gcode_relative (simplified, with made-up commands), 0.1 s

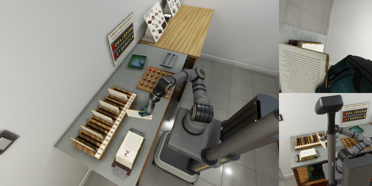R 376 126 200, 69 17 -71, -38 92 -15, 0, tips 13 33 104, 17 46 105, 3 45 105. Base. Camera 206 451 887, 28 -52 -81, -90 -43 -4

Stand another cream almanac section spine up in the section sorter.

G91 G1 X20.8 Y-12.4 Z0.4 A1.8 B1.4 C-2.9 S0.0
